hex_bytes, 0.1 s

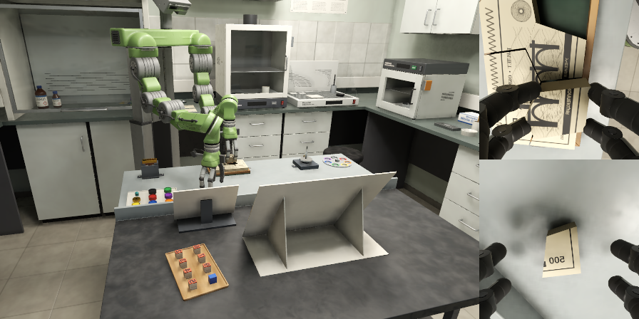R -100 578 1177, 0 100 0, 32 0 95, 91, tips 18 -54 147, 18 53 147, -18 55 147, -18 -54 147. L -39 571 1489, 2 100 -7, -29 7 96, 38, tips 18 31 146, 18 -23 146, -18 -32 146, -18 30 146. Base. Camera 637, 1 37 93, 100 -2 0

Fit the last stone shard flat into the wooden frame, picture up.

80080080080080080046A8008008008008008008008008008008008008047FD7FA800800800D05800800800800800800800800800800800800800800800
